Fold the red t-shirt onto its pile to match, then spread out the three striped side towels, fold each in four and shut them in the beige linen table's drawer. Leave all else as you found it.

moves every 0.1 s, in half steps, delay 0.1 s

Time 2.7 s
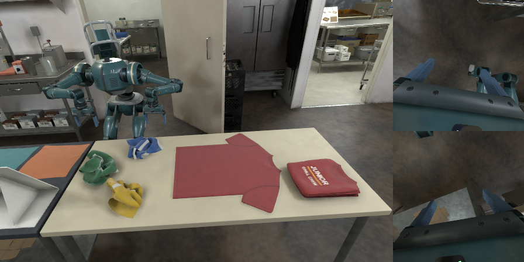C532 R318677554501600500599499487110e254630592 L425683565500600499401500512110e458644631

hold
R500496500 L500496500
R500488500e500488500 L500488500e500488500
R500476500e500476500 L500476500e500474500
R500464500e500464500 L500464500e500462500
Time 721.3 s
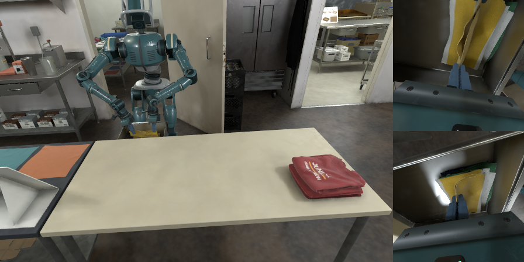C532 R388699558526596501497499600003e316613593 L422695555491600500498500600003e485617597

R502526484 L500530480
R500526486 L500532482
R499526490 L500532484
R499524492 L500530486
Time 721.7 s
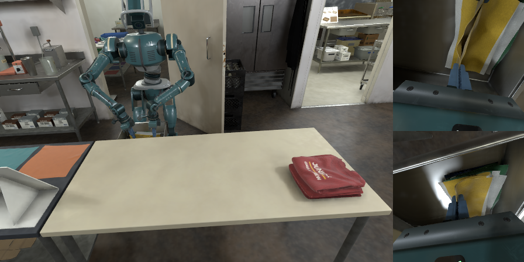C532 R388705554526596501497499600003e319616593 L422702551491600500498500600003e480620597

R501518494 L501524490
R500512496 L501518494e490502497
R500506496
hold
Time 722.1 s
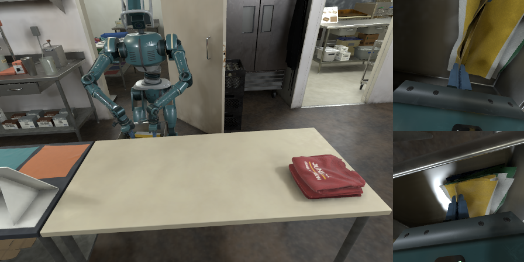C532 R388708554526596501497500600003e321618594 L422705549491600500497500600003e478621596

R500500500
hold
R500500500500500502510 L500500500500500500510
R500502498500500502506 L500502500500500500505
R500502496500500500512 L500504498500500500514
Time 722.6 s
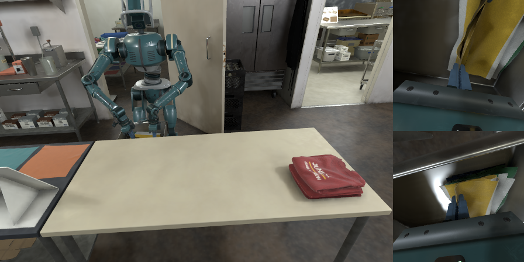C532 R388708554526597501497500600008e321618593 L422705549491600500497500600006e478621596

R499502490500502500500 L501502492
R500496486500502502509 L499498488500500498515
R500484484 L500488486
R498472484 L501478488500500500500
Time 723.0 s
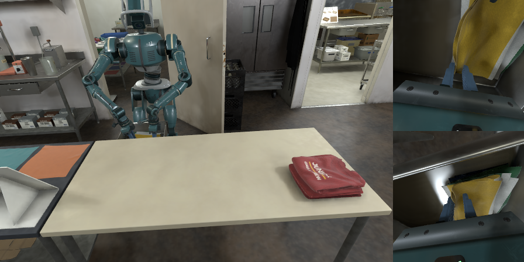C532 R388707551525597501498500600022e323618593 L422705548492600500498500600021e476621596

R493466487 L501474490
R495466493 L501472494
R494466495e487476494 L502470498
R492466495500500500503 L504470500500500500503
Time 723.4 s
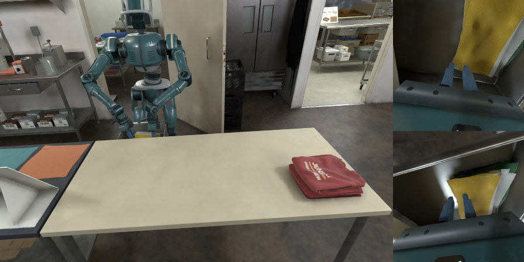C532 R387699549525597501498500600022e320614592 L422699546491600500497500600021e478618595

R490464497 L504468500
R490466499 L506468501
R490466501498500500500 L506466503
R491466505 L506466505
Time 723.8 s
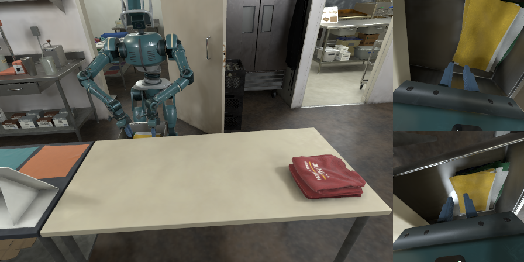C532 R385692548525597500498501600025e316609592 L423692546491600500498500600024e481615594

R489466509498500500500 L505466507498500500500
R491468511496500500500 L505468511496500500500
R490472515494500499500 L505468511494500499500
R492472517492500499500 L505468511494500499503
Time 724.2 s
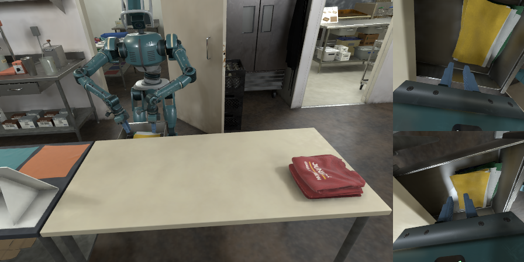C532 R383686550525597497498503600025e310606593 L424685548492600497498502600024e486612595

R490472519492502499500 L507470513494500499500e526480503
R492476521492502499500e473480509 L506472515494500501500
R492482517494500499500 L505478513494500501500
R495488511496500500500 L503486508496500500503
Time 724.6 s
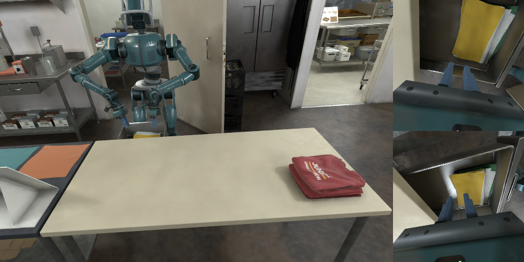C532 R380680555526596491499510600025e304602595 L426679551491599492497508600024e492609596

R497496506 L500494504498500500503
L500498500
R500500500
hold
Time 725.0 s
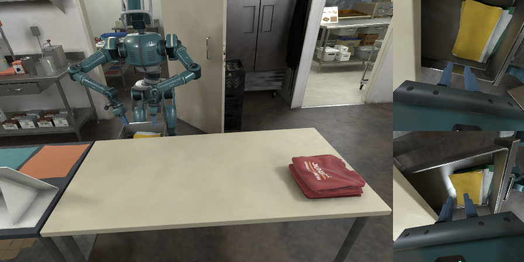C532 R380679556526596490499510599025e303602596 L426678552491599491497509600027e492608596

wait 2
R498496514498500500497 L509490509498500500503
R494494532496500500492 L522478519496500500507
R491492549490500497500 L535466528494500499500
R487494561489500495495 L544458537492498499506
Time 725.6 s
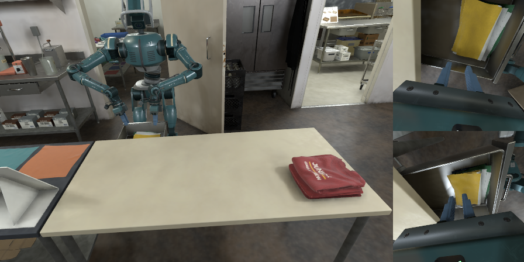C532 R379678560526596488499513599017e299601598 L429675554492599489497511599034e498606599

R486498569487502492500 L548456542492498499500
R486500569485502492497 L549456544492500499506
R488504569481502492500 L551460544494500499500
R490508571479502490493 L551462544494500499505
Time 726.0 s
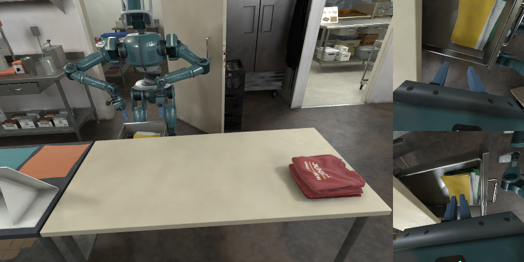C532 R376677574531592477501524597007e289604608 L439665563492598482497518598046e512601607

R490516571477502487500 L551464544494500499500
R491522567475502487500 L551466544494500499506
R495528560475502489500e477536558 L553468544494500499500
R498534552475502489500e488538551 L555468544494500499506
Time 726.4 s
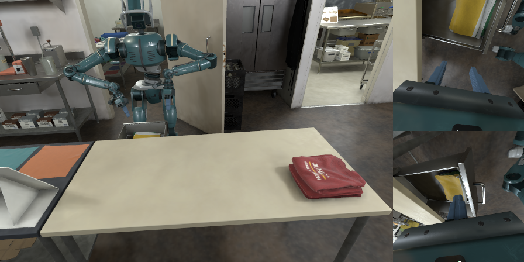C532 R374682591538583459507542590000e282611621 L452657574492597477497523597057e523596620

R501546542477502491500e497546548 L555470544494500501500
R500560532481502494500e506552541 L552474542496500502505
R504566515482502496500e517552528 L544478535496500500500
R508568497484502498500e525550515 L535484530
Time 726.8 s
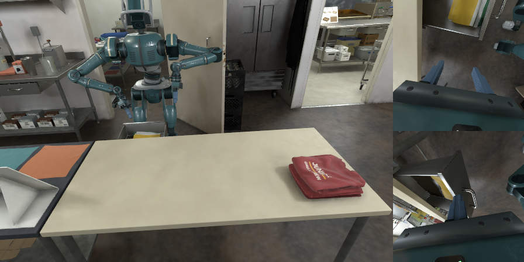C532 R374692598542574448510553584000e283622630 L462651582492596473497527596068e532591636

R508556483488502501500 L522490521498500500500
R507538477494502501500 L511494511498500500500
R504518484498502502500 L506498505
L502500502500500500503
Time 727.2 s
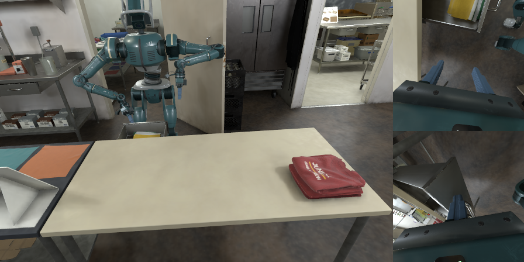C532 R376703594541570442512559580000e288628630 L466649586492595471497529596068e534589641

hold
hold
hold
hold
R499500490498500500500
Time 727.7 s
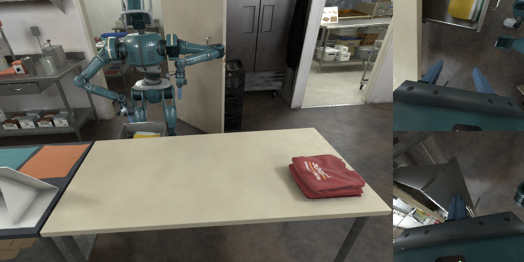C532 R376703594540570441512560580000e288628630 L466649586492595471497529596071e534589642

R498500478498500502500
R500500466496502504500
R501500458494504503500
R502502450494504503500
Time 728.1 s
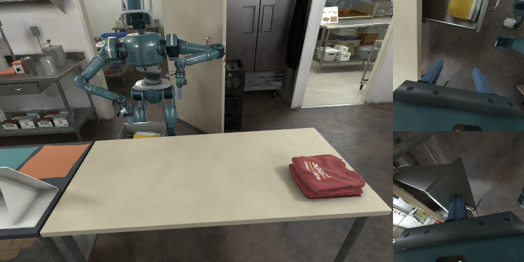C532 R376703587538569438512562577000e289628628 L466649586492595471497529596071e534589642

R500502448491504505500
R500502450491504505500
R499500452491504505500e517502478
R500500450491504505500
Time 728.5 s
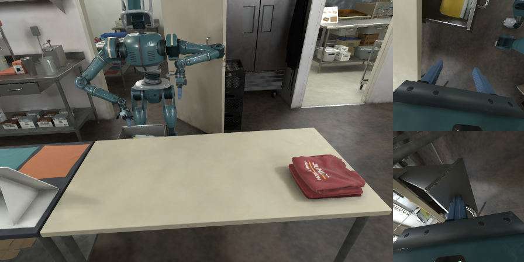C532 R376703578535567434511567574000e293629624 L466649586492595471497529596071e534589642

R500500450491504507500
R500500450489504507500
R499500452489506505500
R499498452491506505500
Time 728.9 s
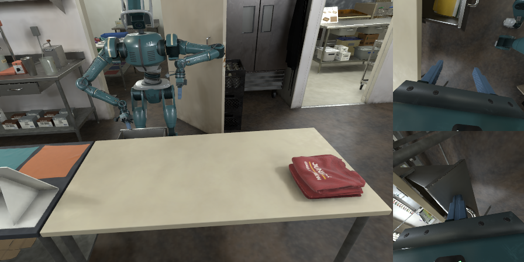C532 R377703566529563428511572568000e296631621 L466649586492595471497529596071e534589642

R499498452491504505500
R500498450491504505500
R500498450491504505500
R500498450491502505500e518500480
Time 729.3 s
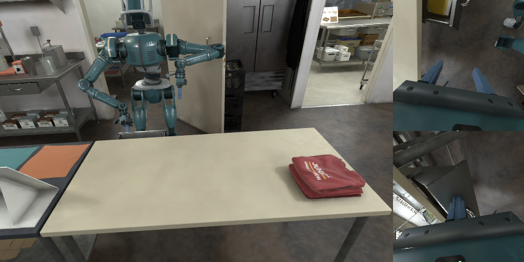C532 R377703556525560424509576564000e301632617 L466649586492595471497529596071e534589642

R499498452492502503500e518498480
R499498452492504503500
R499500452494504503500
R499500452493504505500
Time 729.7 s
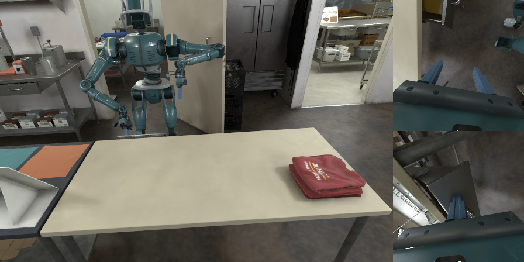C532 R377703547522557421509579560000e305632614 L466649586492595471497529596071e534589642

R499500452493504505500
R499500454494502503500
R499500454494502503500
R501500454494504503500
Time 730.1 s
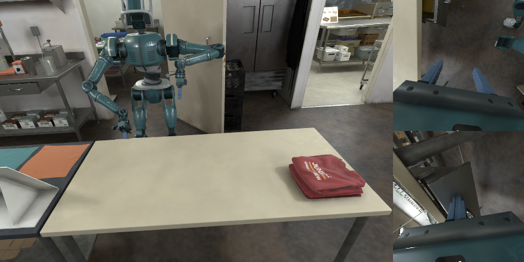C532 R377704538519554418507582557000e310633611 L466649586492595471497529596071e534589642

R501500454494504503500e526498481
R500500462
R499498474496500502500
R500500486
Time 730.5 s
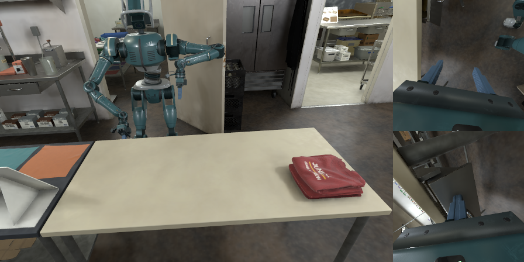C532 R377704530517552416507584554000e314633607 L466649586492595471497529596071e534589642

hold
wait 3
R500500498
R499500492
R499500488
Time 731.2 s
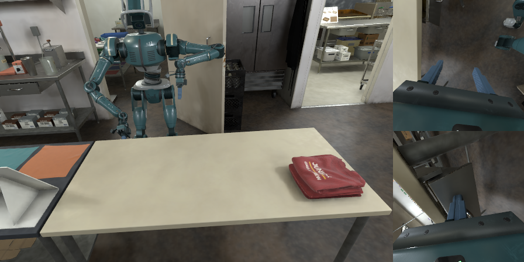C532 R378704529517551416507585553000e315633607 L466649586492595471497529596071e534589642

R499500488
R499500488500502500500
R499498488
R499498488
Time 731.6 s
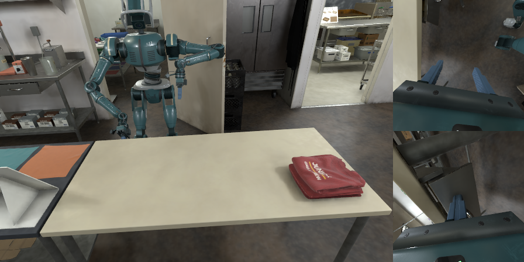C532 R378704526517552416507584553000e316633606 L466649586492595471497529596071e534589642

R499498488
R500498486
R500498486
R499498488498500500500
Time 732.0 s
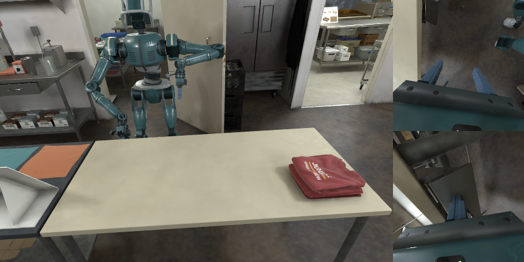C532 R378704524517552416507584553000e317633606 L466649586492595471497529596071e534589642

R499500488
R499500488
R499500488
R499500488
